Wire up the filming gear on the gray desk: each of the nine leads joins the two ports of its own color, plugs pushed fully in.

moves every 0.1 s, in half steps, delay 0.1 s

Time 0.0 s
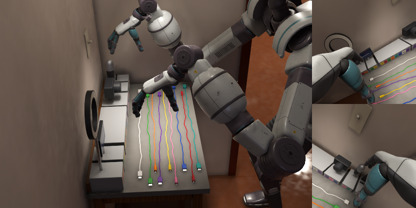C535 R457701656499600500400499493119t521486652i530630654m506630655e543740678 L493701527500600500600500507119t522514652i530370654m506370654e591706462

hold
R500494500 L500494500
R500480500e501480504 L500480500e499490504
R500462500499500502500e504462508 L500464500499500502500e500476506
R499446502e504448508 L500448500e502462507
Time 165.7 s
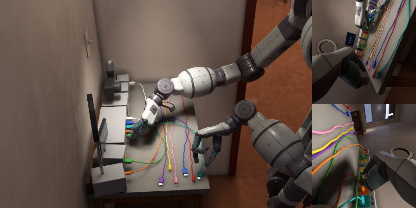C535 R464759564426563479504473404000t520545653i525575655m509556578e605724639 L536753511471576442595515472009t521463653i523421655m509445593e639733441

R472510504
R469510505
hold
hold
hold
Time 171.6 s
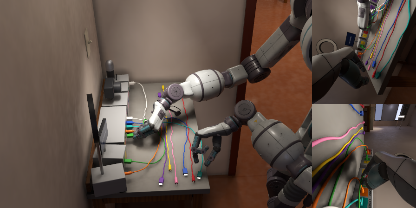C535 R468761564416553489504486401000t522547652i525568654m509554581e613726642 L536753511471576442595515472009t521463653i523421655m509445593e639733441

R470504501t499503499i500498499m500501500
R473500506499502502500t499502500i500499500m500500502
Rt499501500i499500500m500499504
R482498503t499504499i500497499
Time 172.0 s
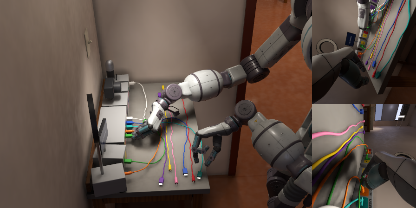C535 R467761564416553489504486401000t523547653i525568654m509555580e612726641 L536753511471576442595515472009t521463653i523421655m509445593e639733441

R490496499t499503499m500500501
R492496500i500498500
hold
Rt499504499i500497499
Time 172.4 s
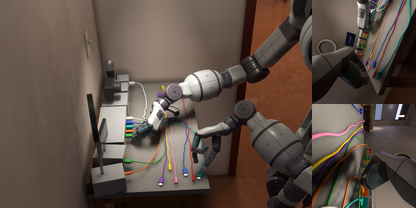C535 R467761564416553489504486401000t523546653i525568654m509555583e612726641 L535753511471576442595515472009t521463653i523421655m509445593e639733441

Rt499503499i500498499
R492498500t499502500i500499500 L498504499498500499500
R494498500t499500500i500501500m500500503 L497512501491498501500
R496498501t498496500i499506500m500499507 L497524503484496503500
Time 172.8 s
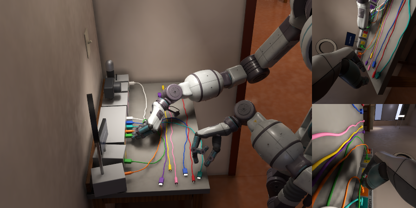C535 R467761564416553490503486401000t523546653i525568654m509555583e612726641 L535753511471576442595514471009t521463653i523421655m509445593e639733441

R497500501t498493500i499509500m499500508 L496536505477496505500t500496499i500503499m500501499
R502500501500498500500t498493501i499508501m499500507 L494544506470494507500t500499500i500500501m500501500
Rt498494501m500500503 L496546507470494509500t501496499i501504499m500500499
R502500501t499496500m500500502 L496544507472494508500t501491498i501508498m500500496
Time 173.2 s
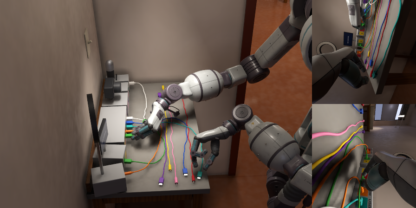C535 R467761564416553489504486401005t522540653i524577655m508554592e613726641 L534761511471562427595514473007t521461653i523422655m509446593e638736449

R504500501t499496500 L499536504482496505500t500501501i500499500m499500500e488508519
R506500502 L501526503491498501500i499495501m500500502
R512498502 L503518499498496499500t500506501
R520494502 L504514499500494500500t501503500
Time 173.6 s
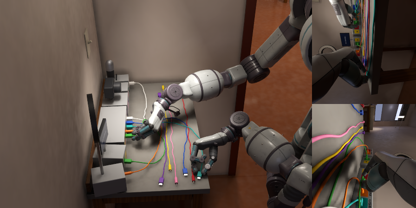C535 R468761564416553489504486401007t520539653i524578655m508554593e613726642 L534767512471552420596514474005t520460653i524424654m508446592e636737452

R531480501 L504512499500494500500
R533470502t501499500 L504514499
R521476500t501501500
Rt501502500 Lt506504502
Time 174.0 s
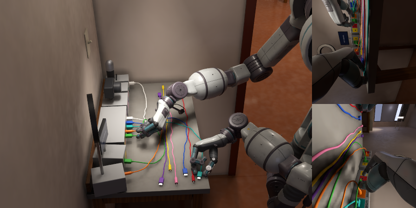C535 R473757565416553489504486401010t520536653i524578655m508554593e618726645 L535769512474552419596513477005t517459652i523421655m509446593e637738454

Lt507505502i500501500
Lt506503502
Rt500501500 Lt505499501i501505500
Lt505498501
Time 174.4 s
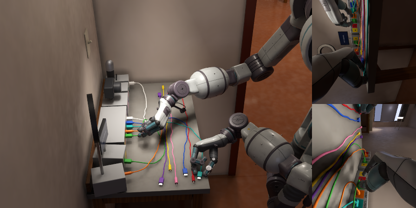C535 R474757565416553489504486401008t521538653i524578655m508554593e619726645 L535769512474551418596513477005t517459652i523421655m509446593e637738454

Lt505497501i501506500
R498498499 Lt504496501i501508500
Lt505498500i501504499
Lt505495498i502509497m500500499
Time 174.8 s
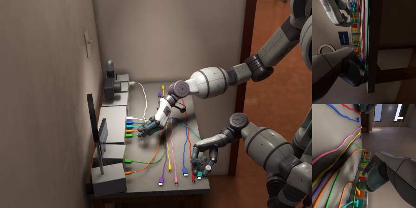C535 R475757565416553489504486401007t521539653i524578655m508554593e619726645 L535769512473552419596514477003t517458654i523422657m509446593e637738454

Lt505490497i502514496m500501496
Lt506486496i503518495
Lm500500496
Lt505487496i503518494m500500496
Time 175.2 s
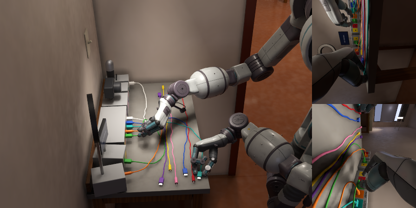C535 R474757565416553489504486401007t521539653i524578655m508554593e619726645 L535769512473552419596514477001t518456652i523423656m509446590e637738454

Lm500500496
hold
Lm500500496
hold
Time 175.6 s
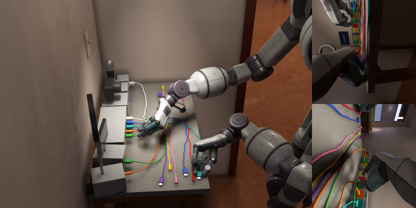C535 R474757565416553489504486401007t521539653i524578655m508554593e619726645 L535769512473551419596514477001t518456652i523423656m509446586e637738454

R498498499 Lm500500496
hold
Lm500499497
R498500499
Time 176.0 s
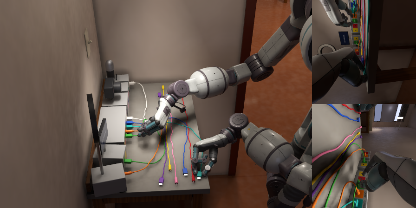C535 R474756565416553489504486401007t521539653i524578655m508554593e618726645 L535769512473551419596514477001t518456652i523423656m509446580e637738454

hold
hold
R509494519501506498500
R518484541501512496500
R531476567502518494500 L503502499
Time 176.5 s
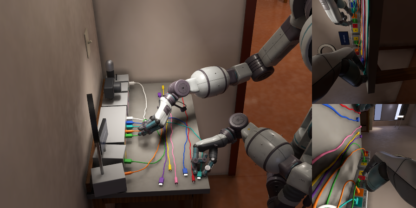C535 R475755567416553491501486401007t521539653i524578655m508554593e619727646 L535769512473552419596514477001t518456652i523424656m509445579e637738454

R539470582502522492500 L501492503
R543470591503526490500e571510514 L503480505
R544470594503528490500e572512506 L500468513t503489497i502514496m500499499
R546478594501528490500e570510503 L490466531500506500500t502493498i501510497
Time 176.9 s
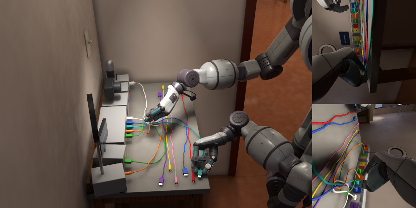C535 R484749585419558506484488402007t521539653i524578655m508554593e632728651 L535766513474552419596514477001t519457653i524425655m509445579e637738454

R545486596501528490500e566508502 L479466552500512500500t502494499i501508498
R543490597501528490500e563506501 L468468574500518500500t502493499m500500501
R543492597501528490500e561506500 L464470587500522500500
R545490598501528490500e557504499 L460470592500524500500
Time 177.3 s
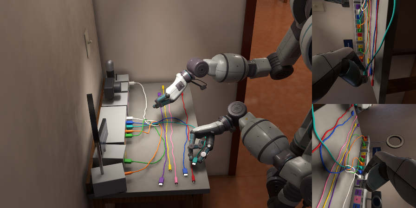C535 R494746607426564522464490407007t521539653i524578655m508554593e646729652 L530759525466552422594514468003t519458653i524425655m509444579e632740460

R545488598501528490500t500499500e552502500 L459470592500524500500t502490497i502509497
R543486597499528489500e546500500 L459474592502526501500t502489497i502511497
R543488595499528489500e542498501 L459478592502526501500t502488496i502512496m500500499
R543486597499528491500e539496502 L458482594501526498500t502487496i502513496
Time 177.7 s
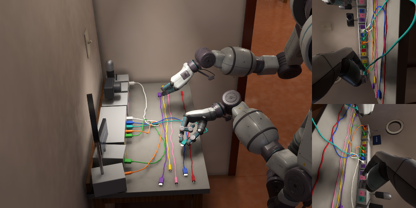C535 R504743628437569535446493416008t521538653i524578655m508554593e657729653 L521753545452552429586514452003t519457653i524425655m509444579e621741469

R543484597499528491500e534496504 L458482594501526498500t502485496i502515496
R543484597497528489500e530496505 L458486594502526501500i502515495
R543482597497528489500 L458488594502526501500
R540478599497530491500 L456490593502526501500
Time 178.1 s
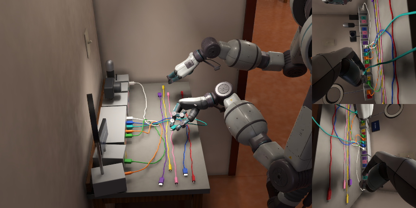C535 R514740649450574544430495429008t521538653i524578655m508554593e665728655 L511749566440552439576513437002t518457653i524425655m509444578e611741479

R543482597497530491500e520492509 L457496596502528501500e445488535
R543484597495528490500e518492508 L457500596502528501500e444486533
R539482596494526492500e513492511 L456500593503528499500e445484535
R532486579496522492500 L456502593501528498500e447484536
